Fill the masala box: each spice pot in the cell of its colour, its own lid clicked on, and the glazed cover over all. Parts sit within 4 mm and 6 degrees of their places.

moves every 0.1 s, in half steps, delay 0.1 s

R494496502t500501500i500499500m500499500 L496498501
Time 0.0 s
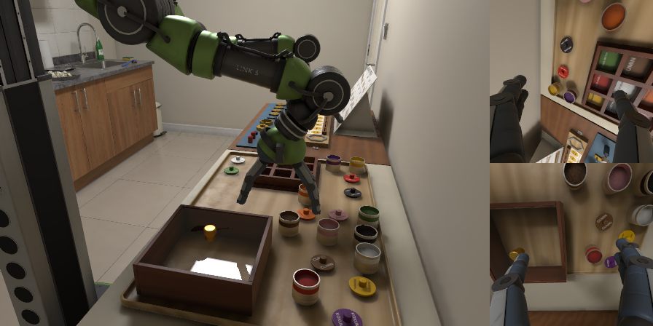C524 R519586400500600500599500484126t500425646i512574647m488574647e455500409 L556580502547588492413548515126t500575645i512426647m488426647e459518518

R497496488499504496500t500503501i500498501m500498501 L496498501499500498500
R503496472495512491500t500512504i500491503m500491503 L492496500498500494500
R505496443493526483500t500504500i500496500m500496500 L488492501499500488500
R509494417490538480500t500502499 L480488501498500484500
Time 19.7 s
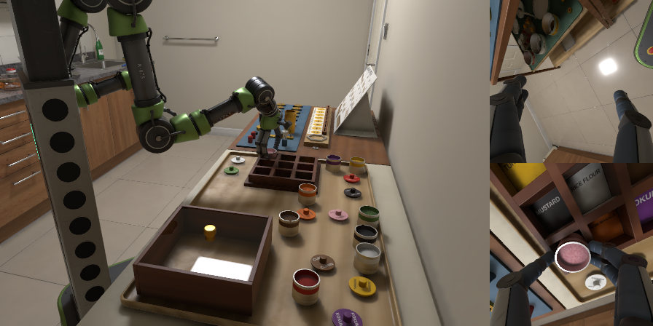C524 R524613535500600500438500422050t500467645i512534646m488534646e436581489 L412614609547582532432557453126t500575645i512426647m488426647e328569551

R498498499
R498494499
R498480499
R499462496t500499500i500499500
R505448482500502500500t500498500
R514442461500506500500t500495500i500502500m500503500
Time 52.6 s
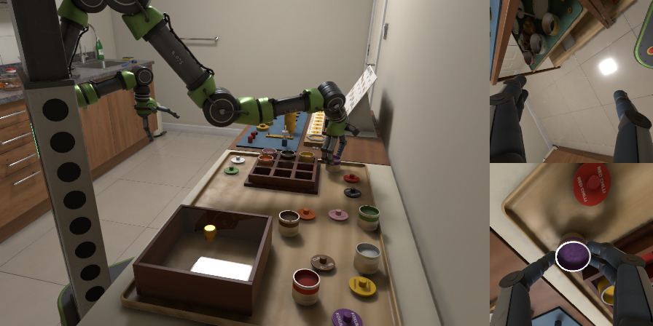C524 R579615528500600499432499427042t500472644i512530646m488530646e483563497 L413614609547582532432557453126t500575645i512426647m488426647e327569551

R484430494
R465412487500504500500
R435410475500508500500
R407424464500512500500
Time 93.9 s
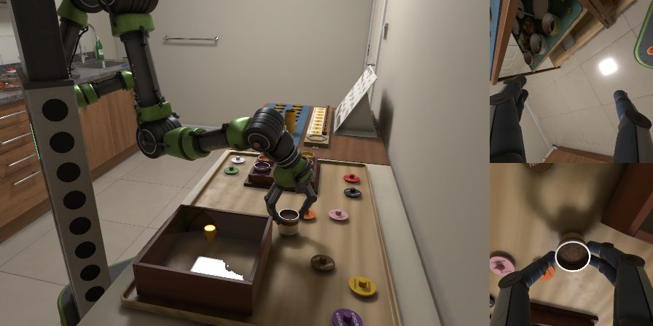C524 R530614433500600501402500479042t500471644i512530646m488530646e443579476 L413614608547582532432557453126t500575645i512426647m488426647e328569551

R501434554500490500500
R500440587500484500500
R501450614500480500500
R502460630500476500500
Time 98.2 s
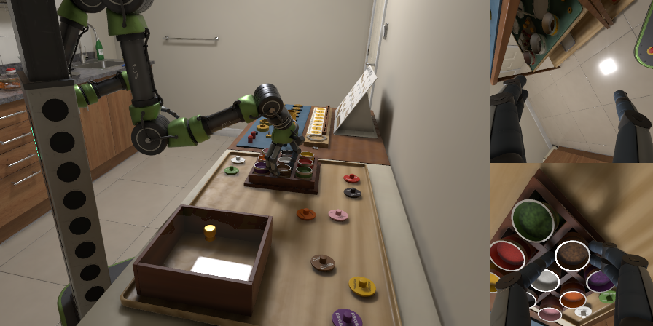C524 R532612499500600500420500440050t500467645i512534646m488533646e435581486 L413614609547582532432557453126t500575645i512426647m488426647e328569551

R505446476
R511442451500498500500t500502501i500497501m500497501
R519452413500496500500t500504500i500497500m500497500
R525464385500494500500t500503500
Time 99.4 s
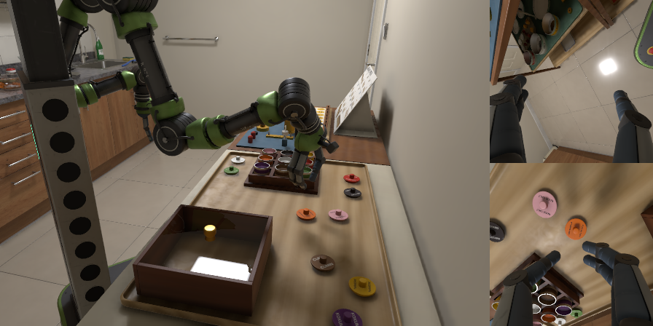C524 R543601453500600501425501434032t500475645i512524647m488525647e455576474 L413614608547582532432557453126t500575645i512426647m488426647e328569551

R499530490t500502499i500498499m500498499
R498520499t500499500i500499500m500499500
Ri500502500
hold
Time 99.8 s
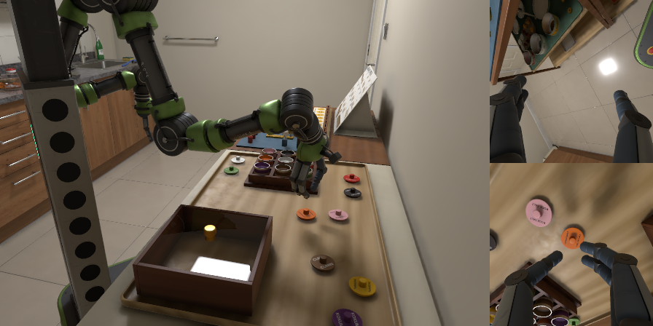C524 R544606451500600500425500433028t500477645i512521646m488522646e456576473 L413614609547582532432557453126t500575645i512426647m488426647e328569551

R498500501t500499501
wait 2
R498514501t500501500i500499500m500499500
R498532501t500505498i500497499m500497499
R498550501t500501499i500501500m500501500
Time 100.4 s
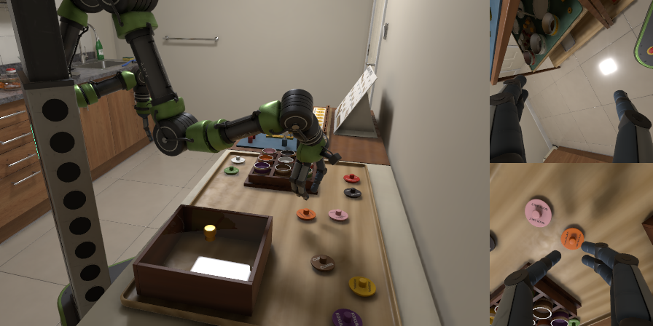C524 R544607451500600500425500433030t500476646i512523646m488523646e456576473 L413614609547582532432557453126t500575645i512426647m488426647e328569551

R498560501t500504499i500498500m500498500
R499556502t500501501
R499548502t500503501i500497501m500496501
R498530501t500503501i500496501m500496501
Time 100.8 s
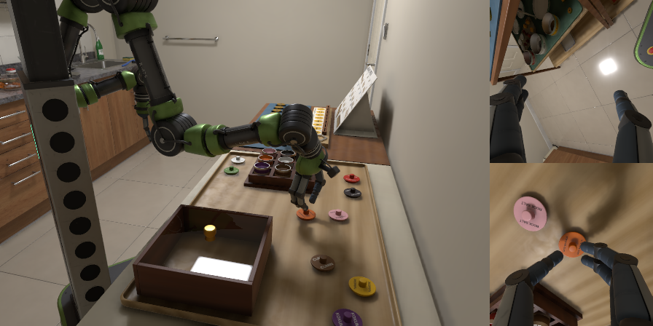C524 R544616451500600500425500433025t500479645i512521646m488521646e454577474 L413614609547582532432557453126t500575645i512426647m488426647e328569551

R498516501t500504500i500496500m500496500
R498506501t500505500i500495500m500494500
Rt500505500i500494500m500494500
Rt500504500m500495500
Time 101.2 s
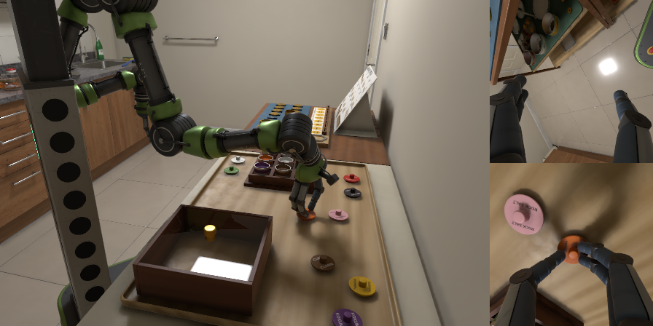C524 R544620451500600500425500433017t500483645i512517647m488517647e453577475 L413614609547582532432557453126t500575645i512426647m488426647e328569551

Rt500504500i500495500m500495500
Rt500505500i500495500m500495500
Ri500495500m500495500
R498494501t500499500i500500499m500495500
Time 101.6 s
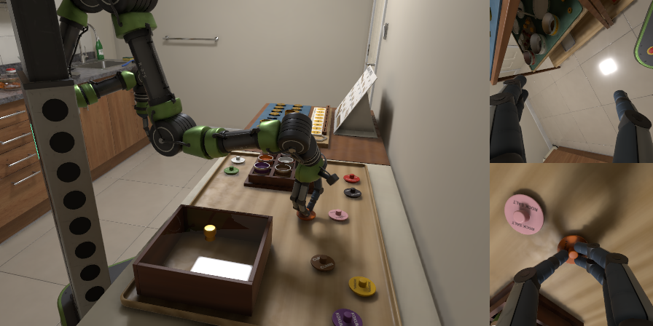C524 R544620451500600500425500433007t500488645i512513647m488511647e453577475 L412614609547582532432557453126t500575645i512426647m488426647e328569551

R498480501m500494500
R496454507500498500500t500504498i500496498m500497498
R491424521500496500500t500509497i500494498m500496497
R482410545500490500500t500507498i500495499m500498498
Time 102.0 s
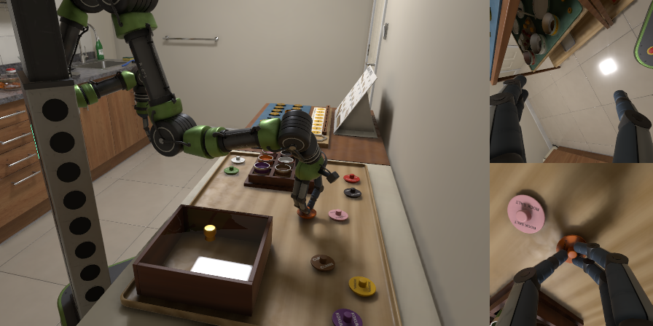C524 R544617451500600500426500433006t500487646i512512646m488507647e453577474 L413614608546582532432557453126t500575645i512426647m488426647e328569551

R469412573500484500500t500507498i500495499m500496498
R459426597500480500500i500493498m500495498
R453444613500476500500t500507498
R451458620500474500500t500508497i500492497m500494498
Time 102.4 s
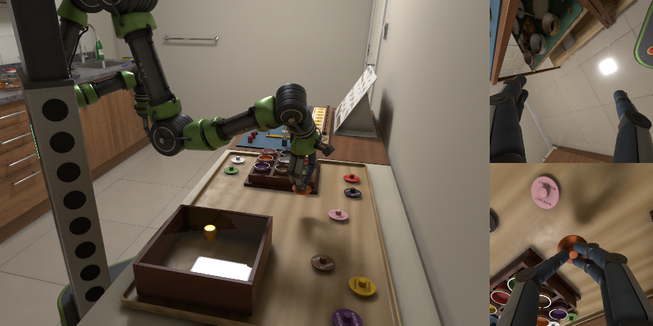C524 R540603461500600500431500428004t500489645i512512647m488508646e452578477 L413614608546582532432557453126t500575645i512426647m488426647e328569551

R448468625502474499500i500492497
R448470625502474499500t500508496
R448472625502472501500
R448472625501472502500
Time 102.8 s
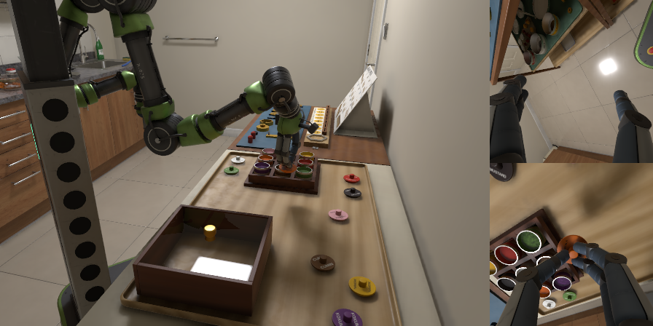C524 R532597481501600500442500418003t500489645i512511647m488507646e446579483 L413614609546582532432557453126t500575645i512426647m488426647e328569551

R450472624501472502500
R450474624500474500500
R452476622502474499500
R455486611502476499500i500491496m500496498
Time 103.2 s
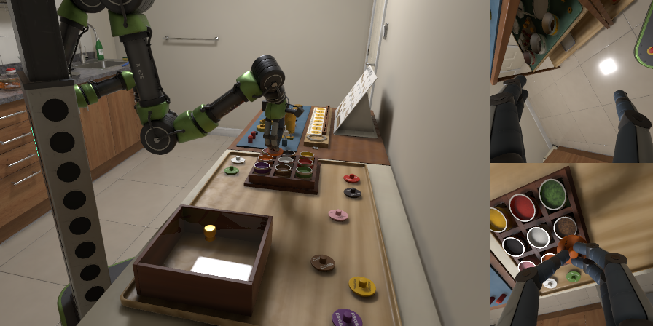C524 R524593502500600499456499410002t500490645i512511647m488507646e441580486 L413614609547582532432557453126t500575645i512426647m488426647e328569551

R462500592502480501500
R471514565502486501500
R483528536
R492530515
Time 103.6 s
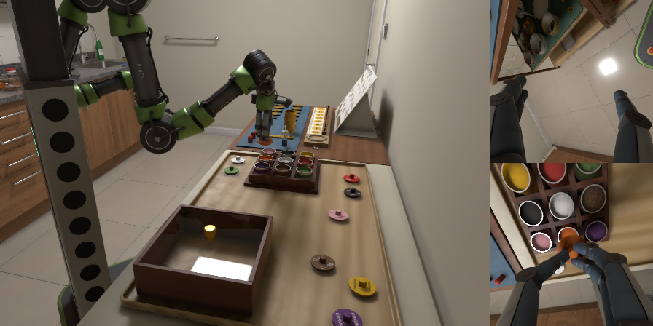C524 R517592519500600499467500406002t500490645i512511646m488506646e439580488 L412614609547582532432557453126t500575645i512426647m488426647e328569551

R497524503
Rm500498499
R499506498
R500502500
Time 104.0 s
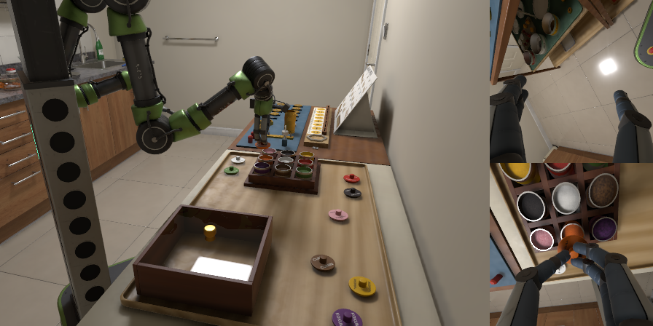C524 R517596520500600500468500405001t500490645i512511646m488506645e436581488 L413614609547582532432557453126t500575645i512426647m488426647e328569551

hold
hold
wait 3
Rm500499500
R499500498
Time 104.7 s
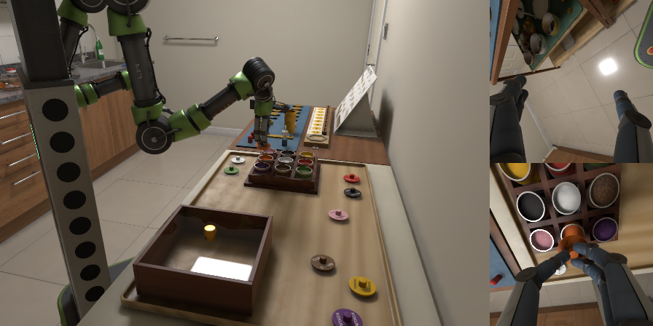C524 R517597521500600500468500405001t500490645i512511646m488506645e436581488 L412614609547582532432557453126t500575645i512426647m488426647e328569551

hold
hold
R498498499
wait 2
R503508497
R509518495i500490496
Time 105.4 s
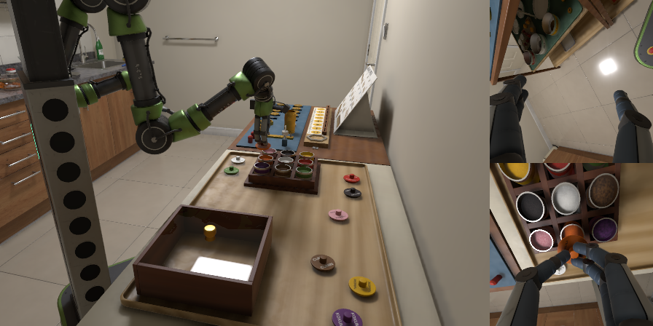C524 R517597520500600500468500405001t500490645i512511646m488506646e436581488 L412614609547582532432557453126t500575645i512426647m488426647e328569551

R513532494
R511540495
R507540496
R503536497
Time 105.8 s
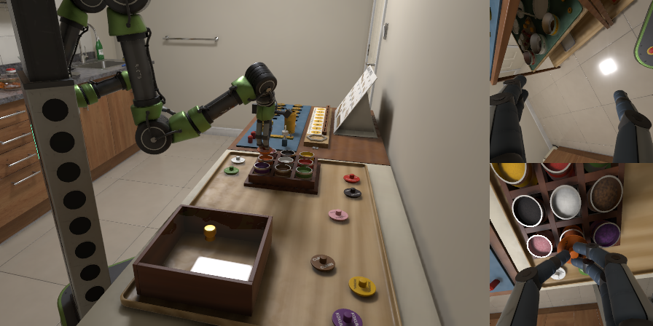C524 R519601520500600500468500405001t500490645i512511646m488506646e436581487 L413614609547582532432557453126t500575645i512426647m488426647e328569551

R500528500
R498524501
R498522501
R498520499
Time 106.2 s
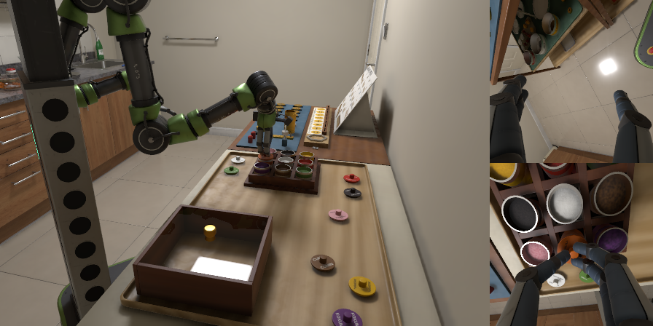C524 R519607519500600500468500405001t500490645i512511646m488506646e434581487 L412614609547582532432557453126t500575645i512426647m488426647e328569551

R498526499t500508497i500493498m500497498
R498532499
hold
hold
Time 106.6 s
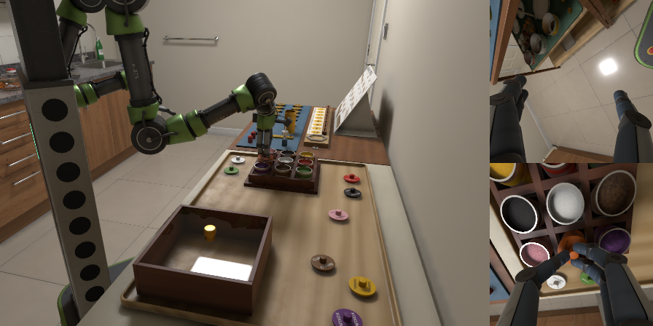C524 R519607520501600501468501405001t500491644i512511645m488505645e434581487 L412614609547582532432557453126t500575645i512426647m488426647e328569551

hold
R498522499
R498516499t500505498i500495499
R498510499t500502500i500498500m500499500
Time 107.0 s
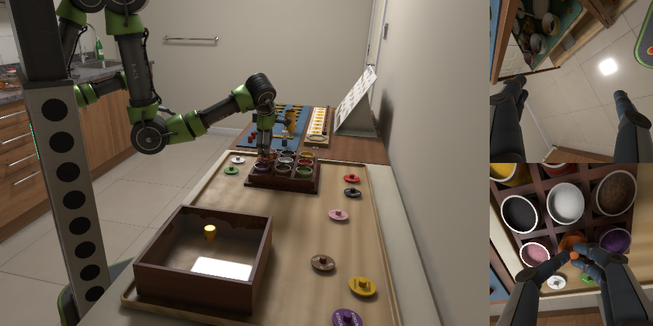C524 R519607520502600501468501405001t500491644i512511645m488506645e434581487 L412614609547582532432557453126t500575645i512426647m488426647e328569551

R497502497t500499500i500501500m500501500
R498500499t500498500i500502500m500502500
R498496499t500497500i500503500m500503500
R498494499t500498500i500502500
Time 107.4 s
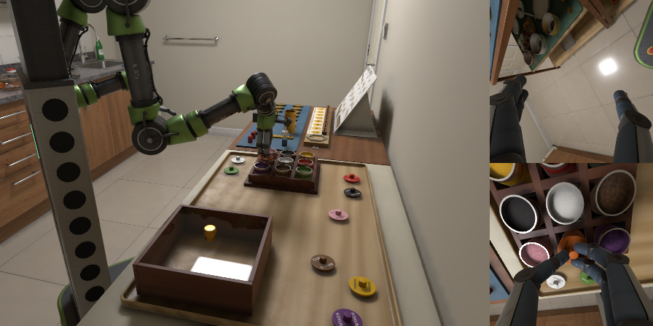C524 R519607520500600500468500405004t500489644i512513645m488506644e434581487 L412614609547582532432557453126t500575645i512426647m488426647e328569551

R499490498
R499478498m500503501
R496466499500498500500
R477458500500494500500
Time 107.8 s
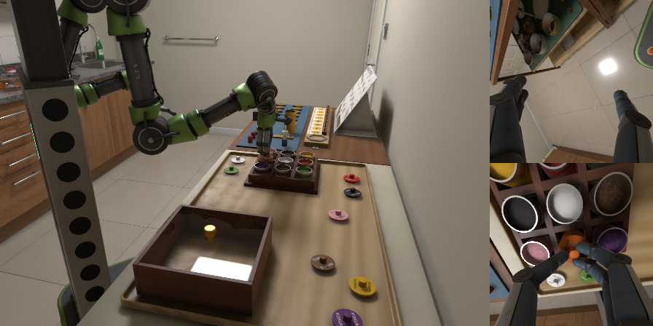C524 R519605519500600500468500405007t500487644i512515646m488508645e434581487 L413614609547582532432557453126t500575645i512426647m488426647e328569551

R454456501500488500500t500497500i500503500m500507501
R423464501500482500500t500495501i500504500m500510501
R398476500500474500500t500494501i500506501m500511501
R385492500500472500500t500493501
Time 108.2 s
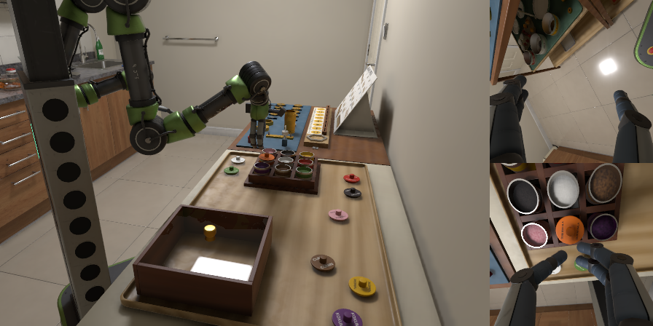C524 R511599520500600500475500403015t500484645i512518646m488515646e432581487 L413614609547582532432557453126t500575645i512426647m488426647e328569551

R385504500500470500500t500494501m500505501
R404518500500476500500t500495500i500503500m500504500
R425528501501480502500
R456536500t500498500i500502500
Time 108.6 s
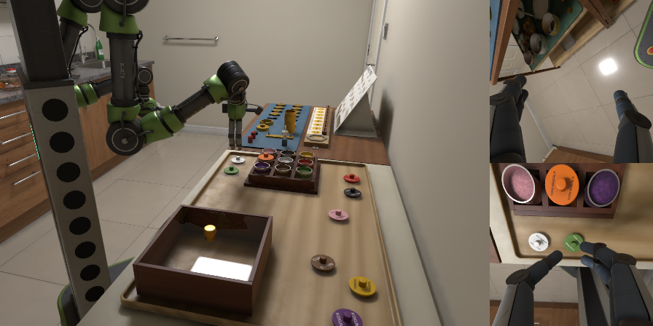C524 R494600520501600500491500400027t500478645i512522646m488522646e417580483 L412614609547582532432557453126t500575645i512426647m488426647e328569551

R479536500
R494528500
R498518501
R500510500
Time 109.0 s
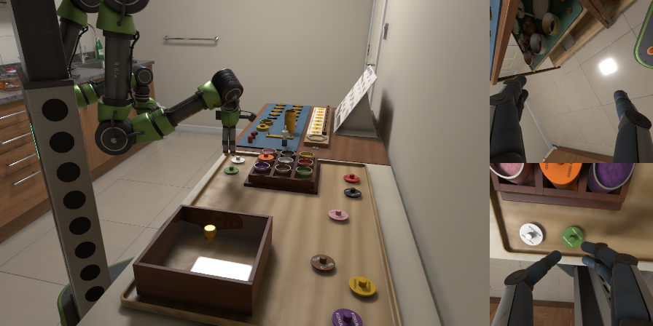C524 R490605520500600500494500400030t500476645i512523646m488523646e411579481 L412614609547582532432557453126t500575645i512426647m488426647e328569551

hold
hold
hold
R500516500t500502500i500498500m500498500
R502534499t500503499
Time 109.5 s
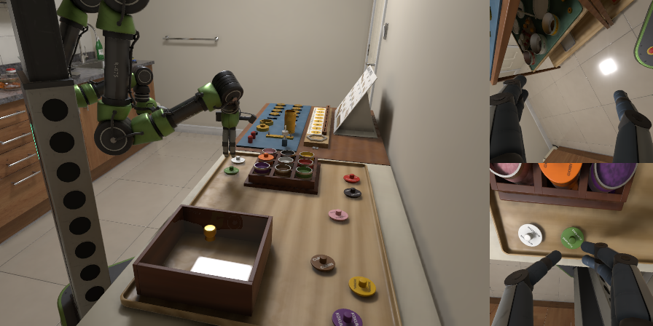C524 R490606520500600500494500400030t500476645i512523646m488523646e410579481 L412614609547582532432557453126t500575645i512426647m488426647e328569551

R500552500t500503500i500497500
R500562500i500499500
R500558500t500505499i500497499m500497499
R500548500499500498500t500504500i500495500m500496500
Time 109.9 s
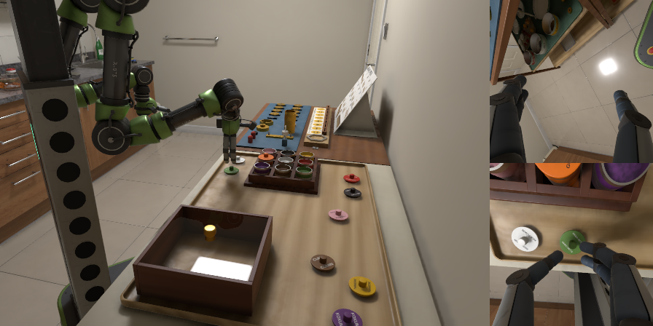C524 R490613520500600500494500400025t500479645i512520646m488521646e408579481 L412614609547582532432557453126t500575645i512426647m488426647e328569551

R500532500t500504500i500496500
R500518500t500503501i500496501m500497501
R500508500t500504501i500496501m500496501
Rt500504500i500495500m500496500
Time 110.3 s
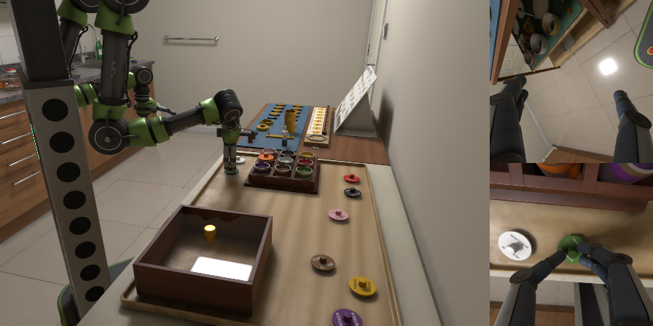C524 R490620520500600500494500400017t500484645i512516646m488518646e407578480 L412614609547582532432557453126t500575645i512426647m488426647e328569551

Rt500505500i500494500m500495500
Rt500505500i500494500m500495500
Rt500505500i500495500m500495500
Rt500499500i500499500m500495500
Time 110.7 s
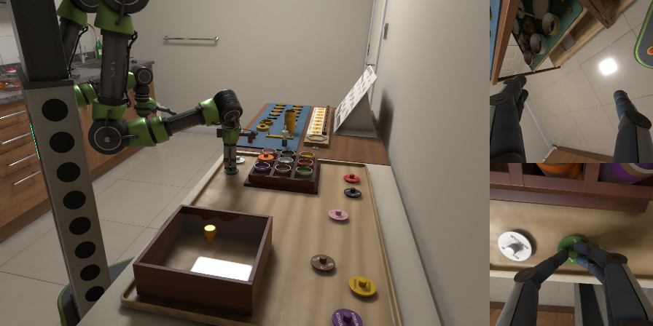C524 R490620520501600500494500400008t500488646i512512647m488513647e407578480 L412614609547582532432557453126t500575645i512426647m488426647e328569551

R498496499i500500499m500495500
R498482499t500503499i500497499m500499500
R504454499t500508497i500495498m500498498
R515422494500502500500t500510497i500493498m500498498
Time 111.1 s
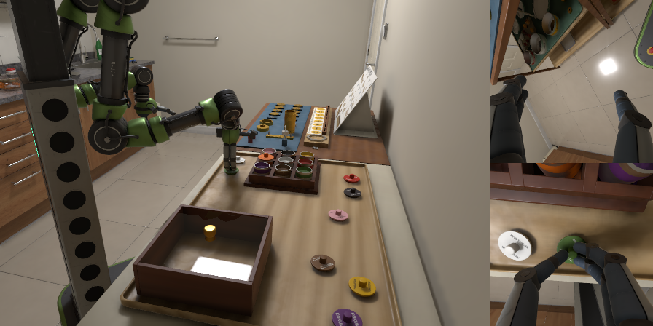C524 R490619520501600500494500400007t500487646i512511647m488510647e407578480 L412614609547582532432557453126t500575645i512426647m488426647e328569551

R535404486500508500500t500508497m500496498
R559402475500514500500m500495498
R584416466498520501500t500507497
R602434458498524501500i500493497
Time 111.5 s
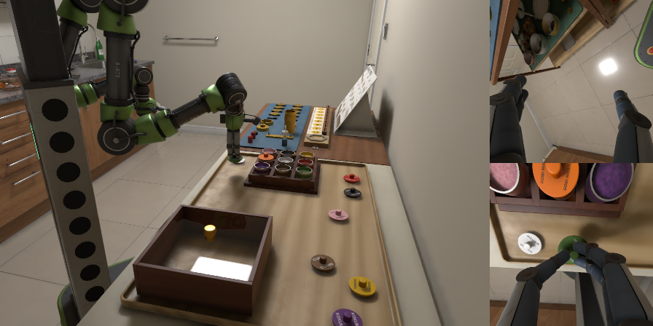C524 R495605518501600500491500400004t500490645i512511647m488511647e414580483 L412614609547582532432557453126t500575645i512426647m488426647e328569551

R613452453498526501500
R619464449500526500500i500492497
R621468449500528500500m500494498
R621470449500528500500t500508497
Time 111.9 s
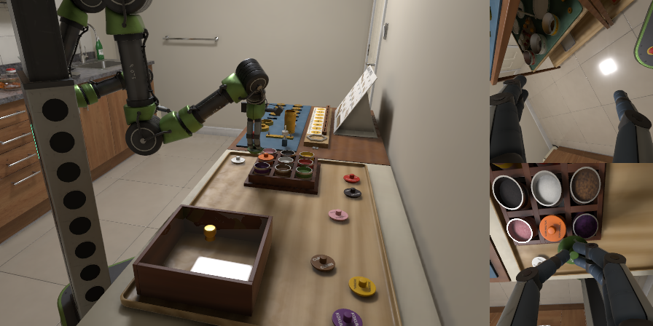C524 R513596511500600500477500403004t500490645i512511647m488510646e433581486 L413614609547582532432557453126t500575645i512426647m488426647e328569551

R621474449500528500500i500492497
R617478450499526498500
R606486455499524498500t500509496
R587498463499520498500
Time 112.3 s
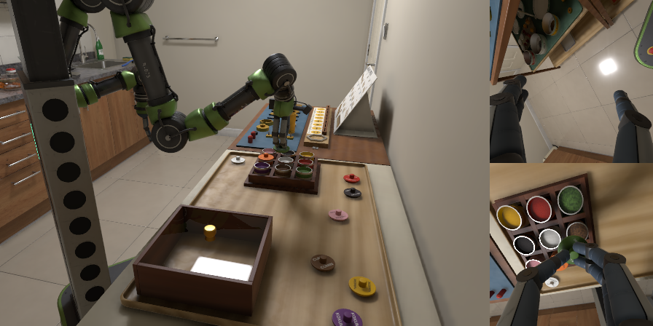C524 R533592502499600500462500408003t500490645i512511647m488510646e451578486 L413614609547582532432557453126t500575645i512426647m488426647e328569551

R561514474499514498500
R533526484
R512528492
R501520498
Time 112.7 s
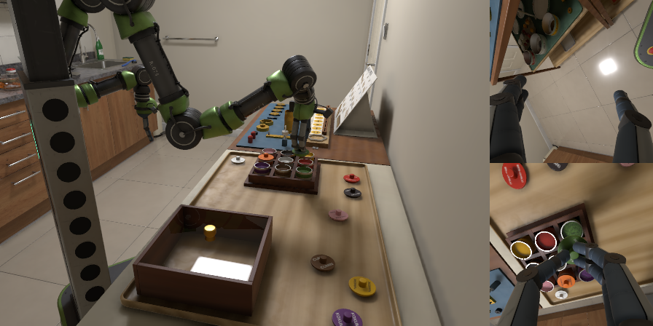C524 R545593497500600500453500412003t500490645i512511647m488510646e460576485 L413614609547582532432557453126t500575645i512426647m488426647e328569551

R498512501
hold
hold
hold
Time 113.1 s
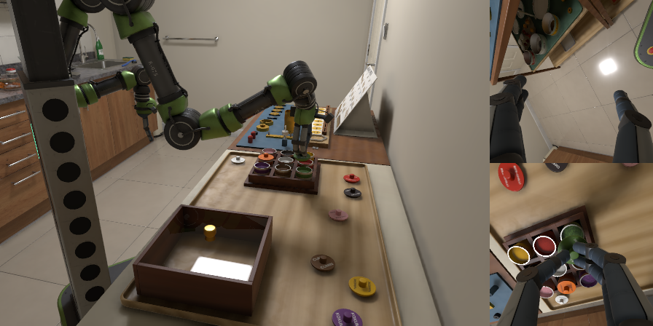C524 R546596497500600500453500412003t500490645i512511647m488510646e459576485 L413614609547582532432557453126t500575645i512426647m488426647e328569551

hold
R501508498498500501500
R507518496496500501500
R511532495495500504500
R513540496495500504500
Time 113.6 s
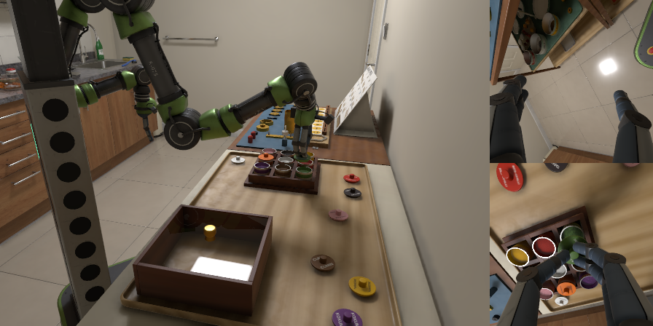C524 R546598497500600499453499412003t500490645i512511647m488510646e459576485 L413614609547582532432557453126t500575645i512426647m488426647e328569551

R510540497
R504534499
R498528499
R496524499
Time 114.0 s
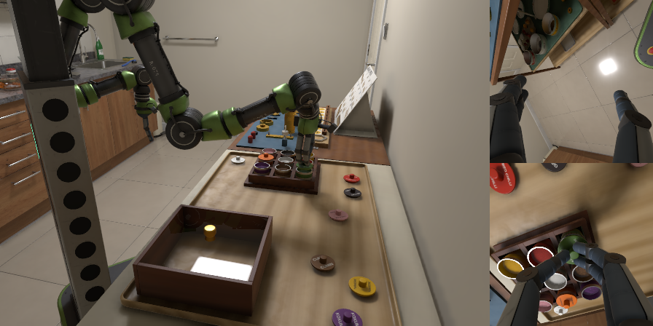C524 R549604496498600497453496412003t500490645i512511647m488510646e460576485 L413614609546582532432557453126t500575645i512426647m488426647e328569551

R498520499
R498520501
R498526501
R498532501
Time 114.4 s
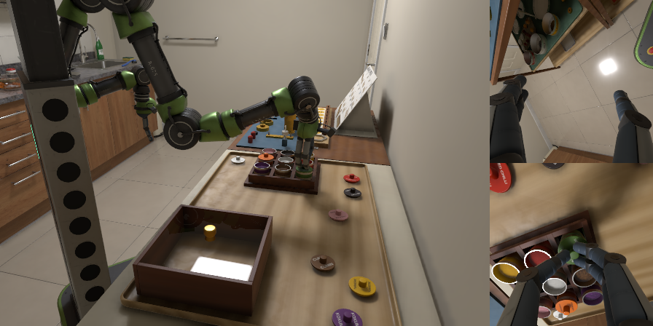C524 R548607496499600497453497412003t500491645i512511647m488510646e459576485 L412614609547582532432557453126t500575645i512426647m488426647e328569551

R498532499
hold
hold
hold
